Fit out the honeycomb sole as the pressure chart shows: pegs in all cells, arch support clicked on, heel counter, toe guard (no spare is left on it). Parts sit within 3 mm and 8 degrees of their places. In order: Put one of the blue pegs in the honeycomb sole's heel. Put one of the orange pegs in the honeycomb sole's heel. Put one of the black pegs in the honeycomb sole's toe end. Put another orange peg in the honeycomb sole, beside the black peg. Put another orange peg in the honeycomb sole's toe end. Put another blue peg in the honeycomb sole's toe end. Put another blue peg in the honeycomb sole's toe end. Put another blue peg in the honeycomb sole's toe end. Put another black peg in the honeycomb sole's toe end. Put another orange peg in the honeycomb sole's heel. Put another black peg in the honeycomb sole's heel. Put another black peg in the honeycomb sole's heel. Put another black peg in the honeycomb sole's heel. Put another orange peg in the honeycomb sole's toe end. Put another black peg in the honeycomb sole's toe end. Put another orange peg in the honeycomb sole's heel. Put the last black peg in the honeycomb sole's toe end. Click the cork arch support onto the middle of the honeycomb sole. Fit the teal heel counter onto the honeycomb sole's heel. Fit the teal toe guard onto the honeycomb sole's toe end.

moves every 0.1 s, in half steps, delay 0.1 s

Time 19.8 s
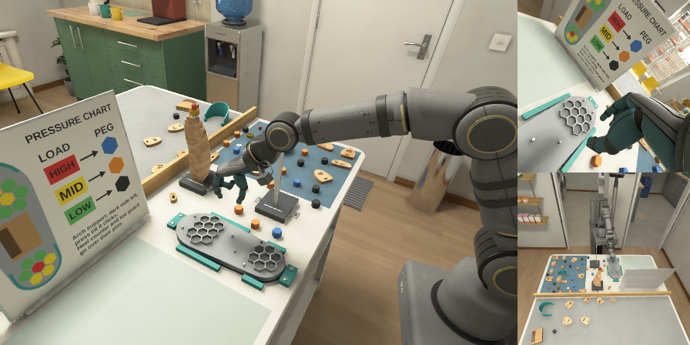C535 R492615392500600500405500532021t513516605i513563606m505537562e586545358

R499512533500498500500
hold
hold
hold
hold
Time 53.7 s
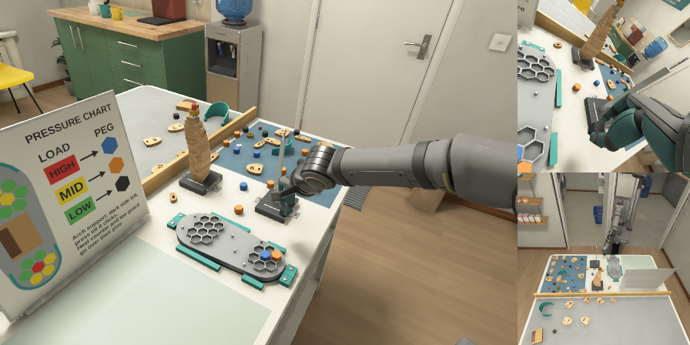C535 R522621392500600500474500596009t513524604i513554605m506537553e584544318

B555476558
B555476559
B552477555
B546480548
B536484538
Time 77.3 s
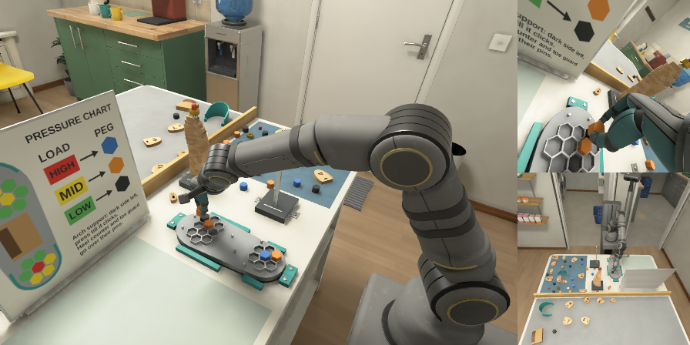C535 R474627393500600500450500587009t513524604i513554605m505538552e551546338

hold
R500506500
hold
hold
hold
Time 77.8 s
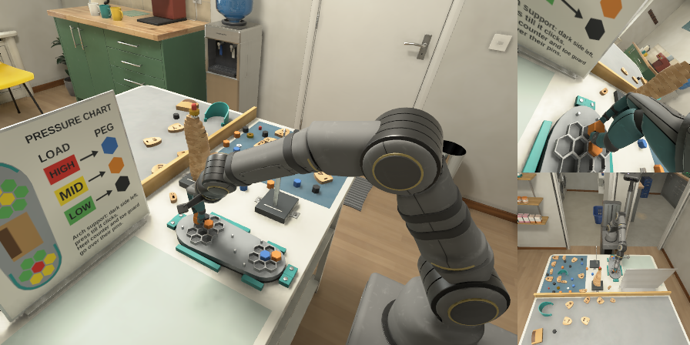C535 R473631391500600500448500586009t513524604i513554605m505538552e549547338

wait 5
R500506502500498500500
R500512502500498498500
R500516502
R500514502
R500512502
R500510502
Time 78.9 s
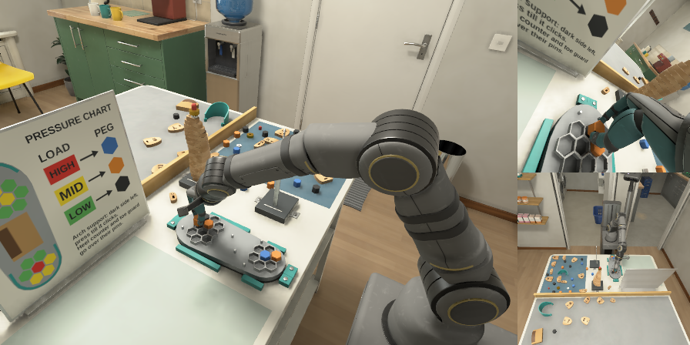C535 R473633392501600500448500585009t513524604i513554605m505538552e548548338

R500510500
R500508500
R500508500
R502508500
hold
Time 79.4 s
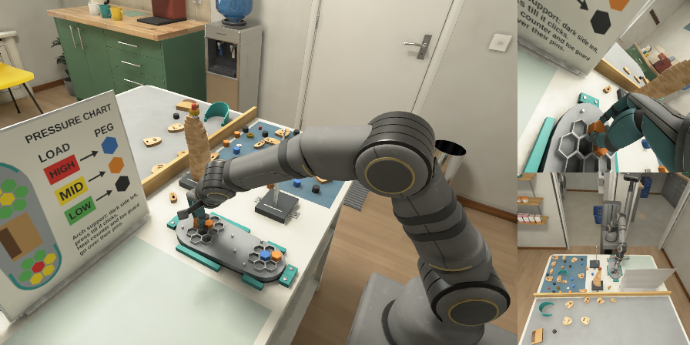C535 R472635392501600500448500585009t513524604i513554605m505538552e547549338

hold
R500502502
hold
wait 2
Rt500507498i501493498
Rt500502500i500498500
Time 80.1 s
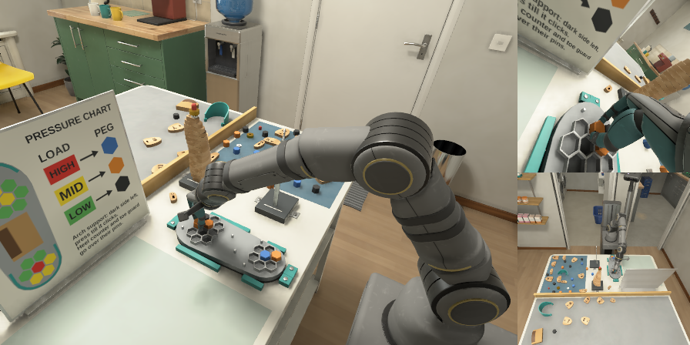C535 R472636392501600500448500585009t513524604i513554605m505538552e547549338

Rt500499500i500501500
Rt500499500i500501500
Rt500498500i500502500
Rt500498500i500502500
Rt500495500i500505500m500500502
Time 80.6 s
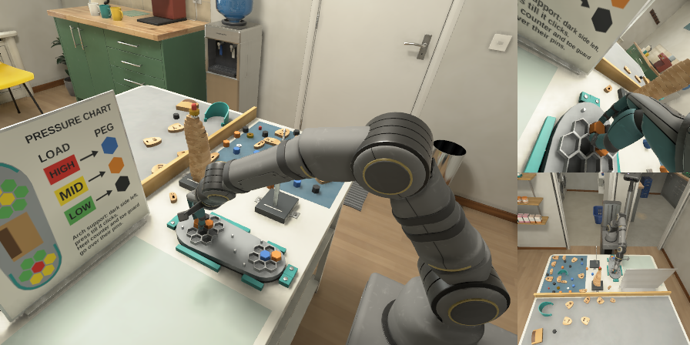C535 R472636392501600500448500585012t513522604i513556605m505538552e547549338

Rt500495500i500506500m500499505
hold
Rm500500505
Rm500500505
Rt500499500i500501500
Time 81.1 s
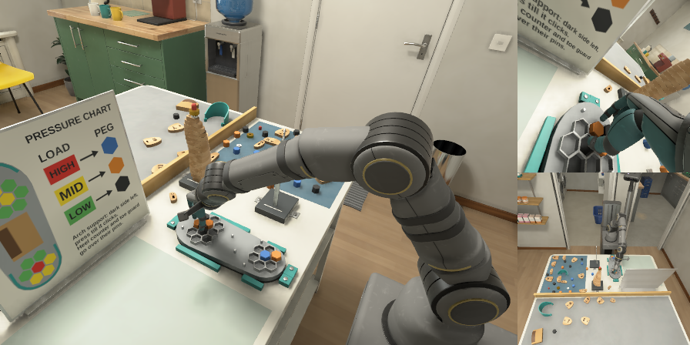C535 R472636392501600500448500585020t513517604i513562605m505537558e547549338

Rm500499503
Rm500500502
R502496500
R502480502
R505458507
R510428521500498500500
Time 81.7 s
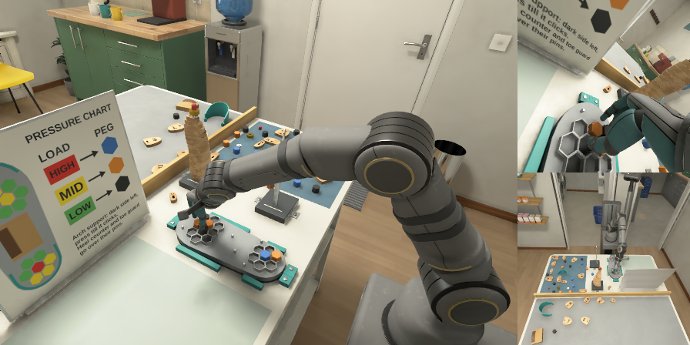C535 R473635392501600500448500585021t513516604i513563605m505537562e547549338

R520404539500496500500
R534398567500490500500
R547406591500486500500
R556422607500480500500
R560432618500476500500
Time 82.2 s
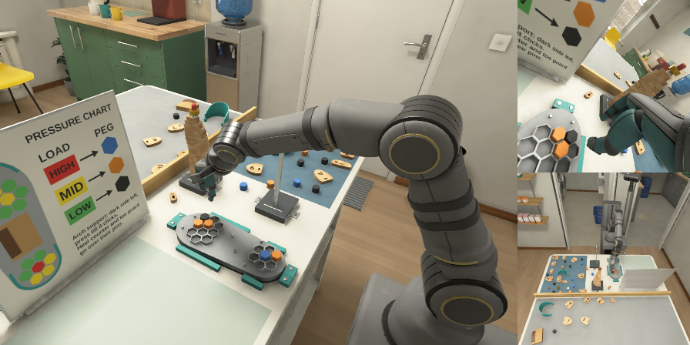C535 R478618402501600500443500582021t513516604i513563605m505537562e556544342

R563440623500474500500
R564442625500474502500
R566444625500472502500
R566444625500472502500
R571446624500472500500
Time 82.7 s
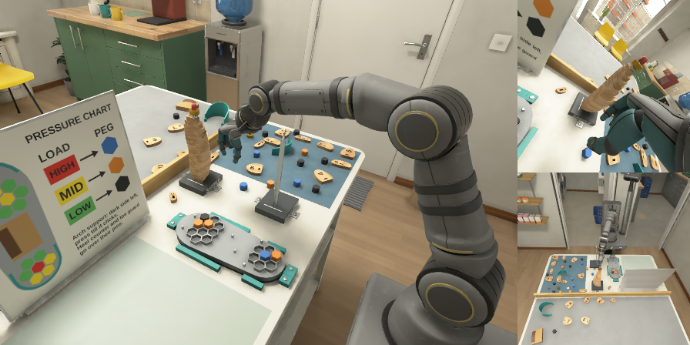C535 R490606425500600500430501572021t513516604i513563605m505537562e563543353

R578450618502472500500
R596464601502472500500
R615478581502472502500
R632496552500472502500
R639510529500472502500
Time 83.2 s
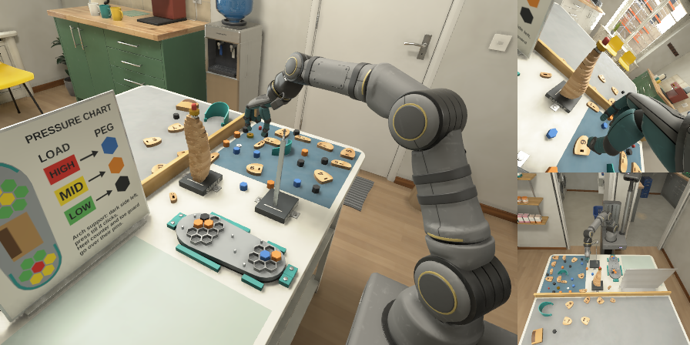C535 R508599446500600500418500558021t513516604i513563605m505537562e569548365

R641526511500472500500
R637542502500472500500
R619570498500472500500
R595596497500474500500e551510520
R562618497500476500500
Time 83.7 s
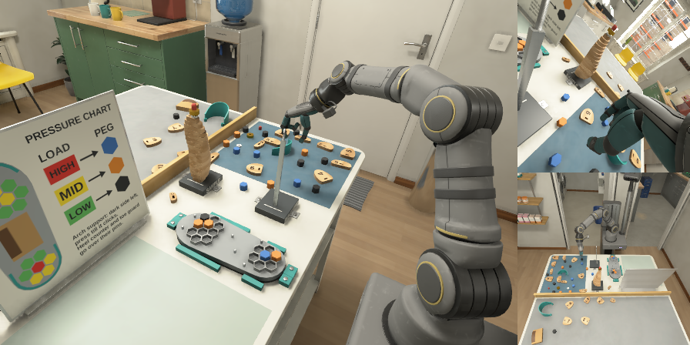C535 R534606448500600500409500542021t513516604i513563605m505537562e582546366

R533626497500480500500
R515618499
R504604499500492498500
R500580498
R498556500
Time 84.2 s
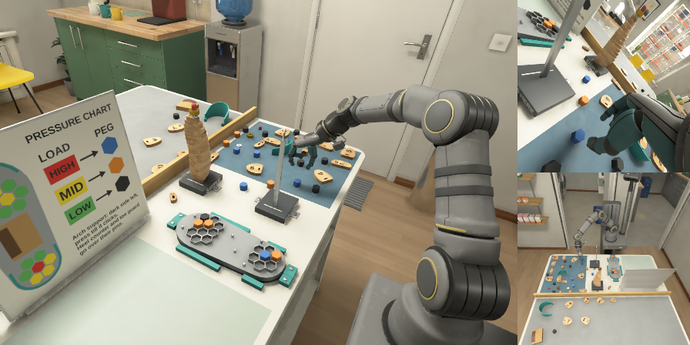C535 R540629448500600500405500532021t513516604i513563605m505537562e588551373

R498534500
hold
hold
hold
hold
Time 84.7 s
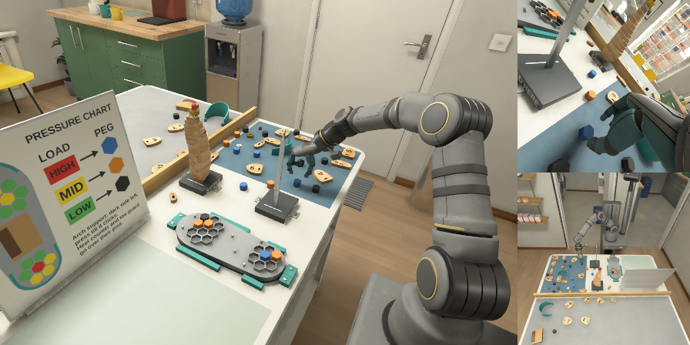C535 R540635447500600500405500531021t513516604i513563605m505537562e588553376

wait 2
R500512498
R501526496
R501534496
R500534498t500502500i500498500
R500528498t500508500i500492500
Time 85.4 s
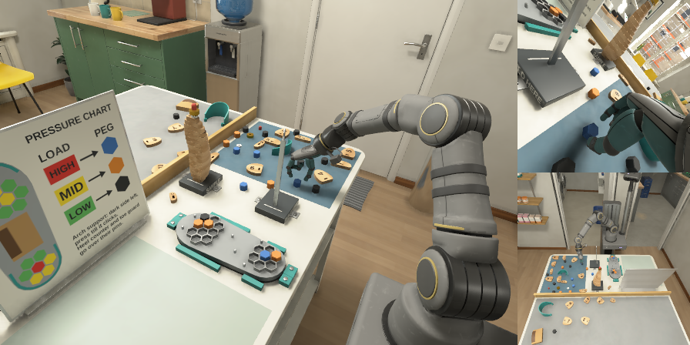C535 R540638447500600500405500531021t513516604i513563605m505537562e588554376

R500520500t500504500i500495500
Rt500505499i500495499m500500499
Rt500500501i500498500m500499500
R498502500t500502500i500496500
Rt500502501m500500501
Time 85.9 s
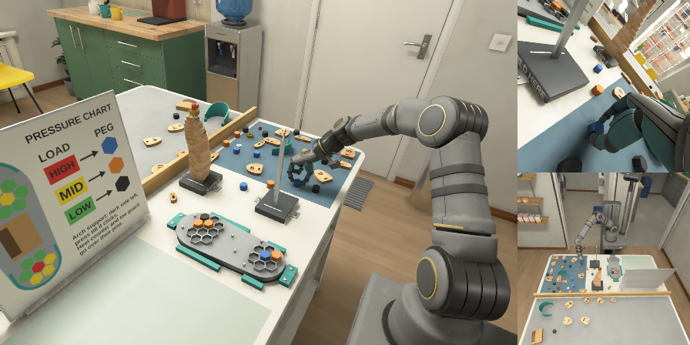C535 R540641447500600500405500531012t513522604i513556605m505536562e588556378

Rt500504500i500496500
R500500500t500501500i500499500
Rt500505499i501495499m500500499
Rt501509497i502491497m500500497
Rt501510497i502490497
Rt501511497i501489497m500500497
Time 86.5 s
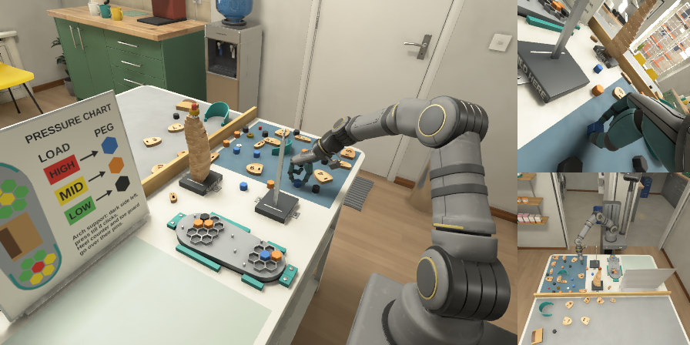C535 R540641447500600500405500531009t513524604i513553605m505537561e588556378

R498496500m500500497
R498478500
R498454500m500500497
R492418500
R484386500500498500500
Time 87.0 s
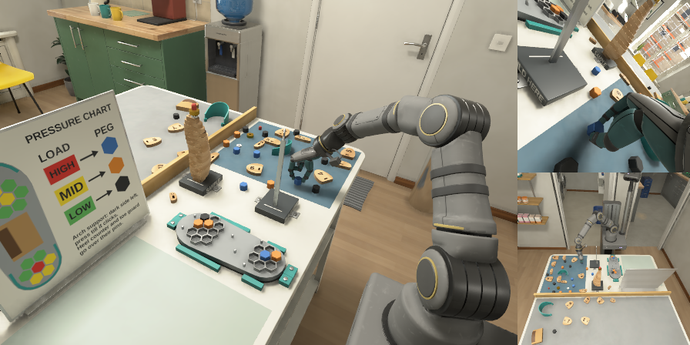C535 R540638447500600500405500531008t513524604i513553605m506537557e588555377

R465368500500494500500m500500498
R445362498498492500500
R425368498498490500500
R408376498498488500500m500501498
R398382498500488500500
